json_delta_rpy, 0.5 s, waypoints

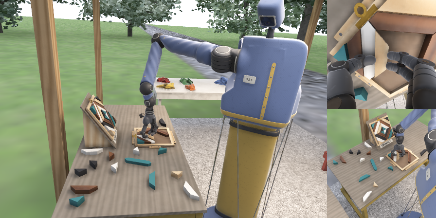R 198 -661 877, -3 0 -100, -99 12 3, 25, tips 0 -25 159, 15 22 160, -15 22 161. Base. Camera 1479 120 1659, -83 -44 -35, -49 87 6

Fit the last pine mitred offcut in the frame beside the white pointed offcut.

{"arm": {"position": {"x": 0.9, "y": -0.3, "z": -3.1}, "rotation": {"roll": 0.0, "pitch": -0.1, "yaw": 0.0}, "grip": 0.07, "thumb": {"thumb_x": 0.0, "thumb_y": 9.0, "thumb_z": -4.3}, "index": {"index_x": 0.0, "index_y": -6.9, "index_z": -3.0}, "middle": {"middle_x": 0.0, "middle_y": -7.8, "middle_z": -3.1}}}
